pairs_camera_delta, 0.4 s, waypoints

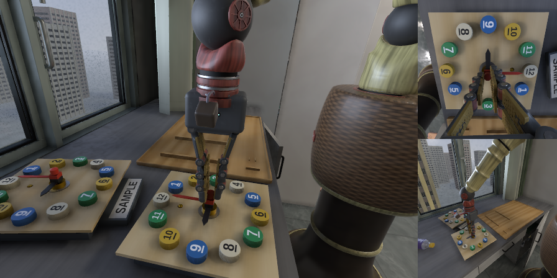R 5 91 391, -5 92 39, -99 -10 12, 12. Base. Camera 334, 5 -92 -39

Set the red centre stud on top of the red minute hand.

position x=+0 y=+0 z=+0 rotation rx=+0.0 ry=+0.0 rz=-0.1 grip=+15 | base forward=+0 left=+0 turn_left=+0.0
